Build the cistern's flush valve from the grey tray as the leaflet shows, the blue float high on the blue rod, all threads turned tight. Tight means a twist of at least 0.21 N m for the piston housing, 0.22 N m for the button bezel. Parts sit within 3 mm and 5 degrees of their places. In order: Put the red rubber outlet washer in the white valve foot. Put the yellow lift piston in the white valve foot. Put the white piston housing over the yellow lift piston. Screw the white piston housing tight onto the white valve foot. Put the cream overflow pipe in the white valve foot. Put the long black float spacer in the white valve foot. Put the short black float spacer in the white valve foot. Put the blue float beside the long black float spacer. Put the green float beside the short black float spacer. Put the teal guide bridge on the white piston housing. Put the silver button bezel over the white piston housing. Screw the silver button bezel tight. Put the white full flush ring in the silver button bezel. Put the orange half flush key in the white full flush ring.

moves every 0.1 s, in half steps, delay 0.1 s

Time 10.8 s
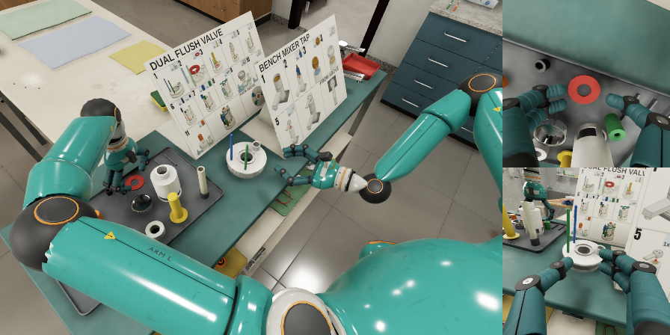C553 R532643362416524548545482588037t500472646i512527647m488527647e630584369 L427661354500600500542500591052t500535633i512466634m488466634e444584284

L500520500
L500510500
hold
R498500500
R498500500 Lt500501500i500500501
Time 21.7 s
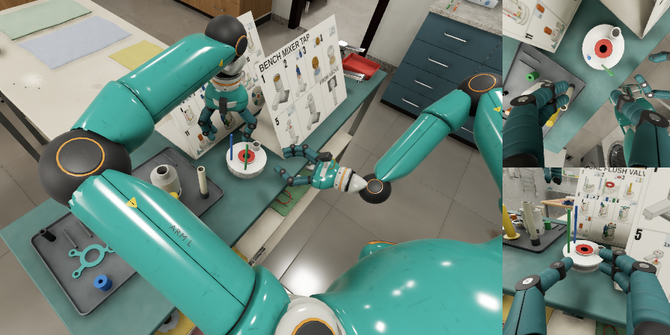C553 R532642361415524548544482588037t500472646i512527647m488527647e630584369 L488616358500600501600500500056t500543646i512470647m488470647e453565290

L442512440498430500500t500488500e467502428
L444512438498432500500t500499499e469506427
L442518436498432500500t500496499i500505499m500505499
L440520438498434500500t500498500i500501500m500501500
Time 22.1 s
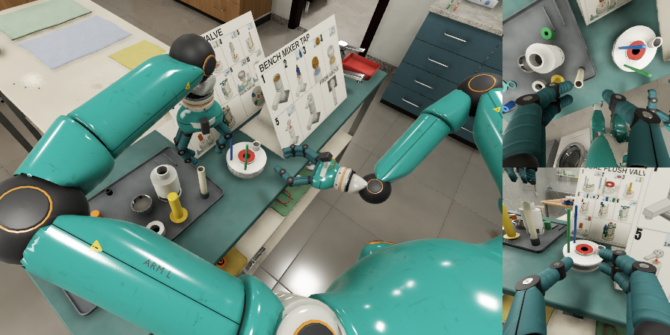C553 R532642362416524548545482588037t500472646i512527647m488527647e630584369 L476619345501600501587499549043t500534646i512473647m488473647e446566274

L442526438498440500500t500494499i500503499m500503499
L448528442498450502500t500498500i500498500m500498500
L460530458498464502500t500498500
L476526475500478500500
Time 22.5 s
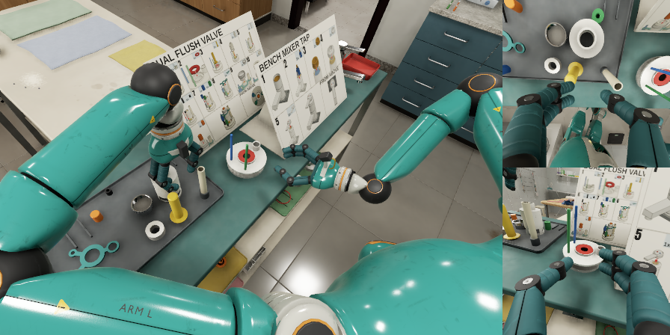C553 R532642361415524548544482588037t500472646i512527647m488527647e630584369 L465625332500600500560500580038t500529645i512474646m488474646e442571260

L489516489500490500500
hold
hold
hold
